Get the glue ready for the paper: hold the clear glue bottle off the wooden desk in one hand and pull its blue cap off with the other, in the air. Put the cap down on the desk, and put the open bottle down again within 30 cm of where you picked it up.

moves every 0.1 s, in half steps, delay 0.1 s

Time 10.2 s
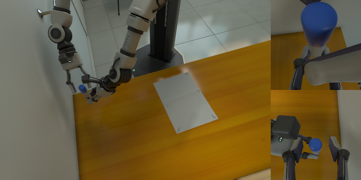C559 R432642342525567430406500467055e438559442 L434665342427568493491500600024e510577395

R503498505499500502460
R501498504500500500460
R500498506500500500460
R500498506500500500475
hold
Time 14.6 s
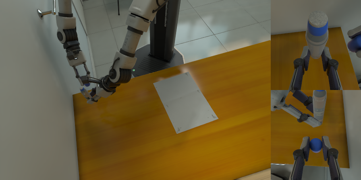C559 R427662361526567430406500465025e431562443 L433665342427568494492500600024e510577395

R501600502
R501582502
R501562504
R501540504
R501524502
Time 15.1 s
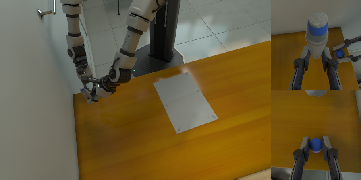C559 R427686361526567430406500466025e428585443 L433665342427568494492500600024e510577395

R501510502
R503506505
hold
hold
R503506505500500500525
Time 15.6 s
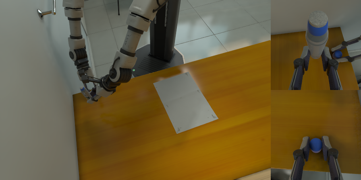C559 R427689361525566430406500466025e428588443 L434665342427568494492500600024e510577395

hold
hold
hold
hold
hold
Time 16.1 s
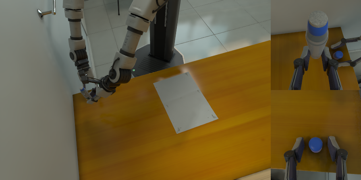C559 R427690361525567430406500466050e428589443 L433665342427568494492500600024e510577395

R500490506500500500540 L514498502
R498478514500500500540 L533500495500498500500
R493464523500500500540 L560502488500492500500
R490450533500498500533 L587502482500484500500
R488440540 L605502476500474500500
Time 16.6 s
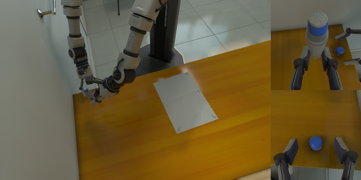C559 R426686363525566430406500466086e427584443 L439666340427568492489500599024e512574393

R488434542 L612504474500466500500
R490438541 L612508474500462500500
R489444536 L612508472501462498500
R492456529 L612506472501462498500
R494468521 L612506474501460498500
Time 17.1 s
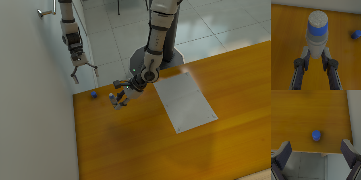C559 R423672373526566430406500466096e425565445 L467667333432568472462500592024e524564387

R496480513 L612506472500460500500
R500490508 L612508472500460500500
L615506471499460498500
L613506470499460498500
L613506470501458498500
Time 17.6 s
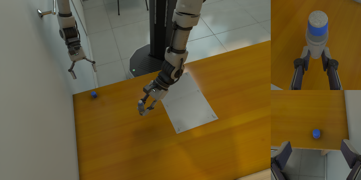C559 R422667375526567430406500465096e424560446 L495669325445568451433500574024e539560381

L613506470500458500500
L612506472498460499500
L615506471498460499500
L615506471501460498500
L615506471501458498500
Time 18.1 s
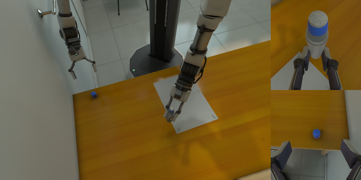C559 R422667375526567430406500465096e424560446 L524671318465568436412500547024e556560378

L613508470499458498500
L610514472498460499500
L603528474498466499500
L590544478498476499500
L563552485499486498500
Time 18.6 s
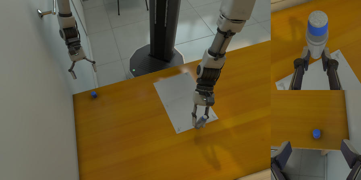C559 R422667375526567430406500465096e424560446 L552676311488568428401499516024e569565377

L533550493
L511542499500498500500
L499530502
L499518502
hold
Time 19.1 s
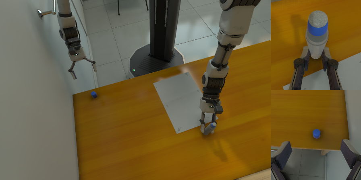C559 R422667375526567430406500465096e424560446 L561688308493569428400500510024e569576376

hold
hold
hold
hold
R498498499
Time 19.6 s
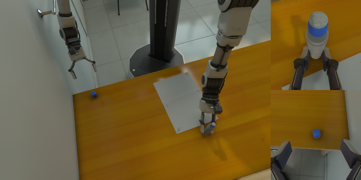C559 R422667375526567430406500465096e424561446 L561688308493568427401500510024e569577376

hold
hold
hold
L501504502502500501526
hold
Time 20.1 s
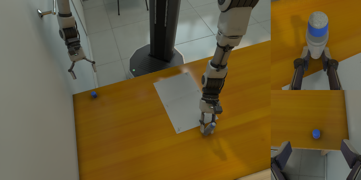C559 R422667375526567430406500465096e424561446 L561688308493568427401500510024e569577376

hold
R499498502
hold
hold
L499490510500500500540
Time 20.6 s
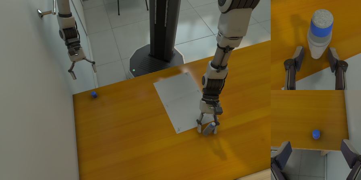C559 R422667375526567430406500465096e424561446 L561689308492568427401500510050e569578376

L500480521500500500540
L504464537498500499540
L506450552498500499522
L505440562
L505436568
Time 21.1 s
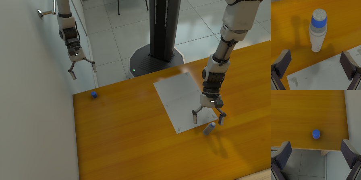C559 R422667375526567430406500465096e424561446 L562683315493568427401500510096e573570376

L506438564
L505446556
L504458545
L503468534
L502480521
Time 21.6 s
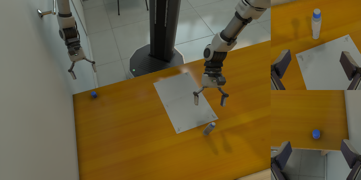C559 R422667375526567430406500465096e424561446 L563669329493568427401500510096e587557380

L501488511
hold
hold
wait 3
L498496501
hold
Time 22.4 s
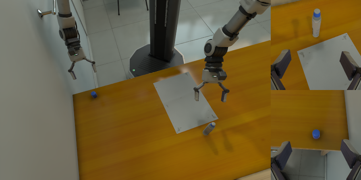C559 R422667375526567430406500465096e424561446 L563667332493568427401500510096e590555382

hold
hold
L499498504
hold
hold
hold
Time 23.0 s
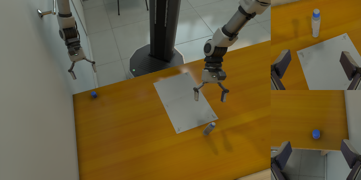C559 R422667375526567430406500465096e424561446 L563667332493568427401500510096e590555382

hold
hold
hold
L499496502
hold
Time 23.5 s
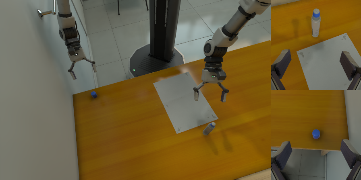C559 R422667375526567430406500465096e424561446 L563667332493568427401500510096e590555382

hold
hold
hold
hold
hold
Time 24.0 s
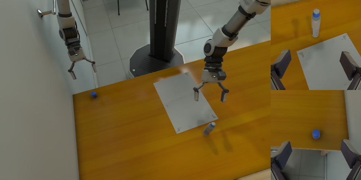C559 R422667375526567430406500465096e424561446 L563667332493568427401500510096e590555382

done
